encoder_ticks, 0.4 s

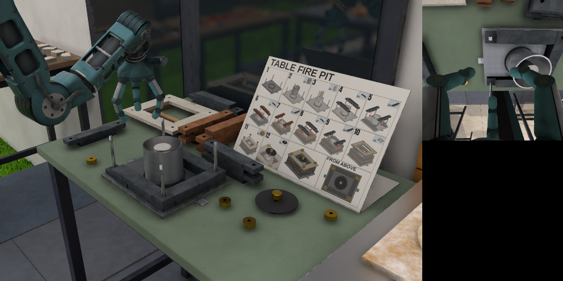R joints 3 11 111 32 -98 134, 455 37 165, -2 -2 -100, -58 -81 3, 73, tips 0 -45 152, 38 22 152, -39 22 153. Torso joints 833. Base. Camera -228 -825 603, 67 60 -44, 66 -75 -2
2078,2171,3313,2412,937,3577,73,0,-45,152,38,22,152,-39,22,153,833,0,0,2048

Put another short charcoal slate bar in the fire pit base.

1909,2234,3197,2414,991,3554,73,0,-45,152,38,23,153,-39,23,153,833,0,0,2048
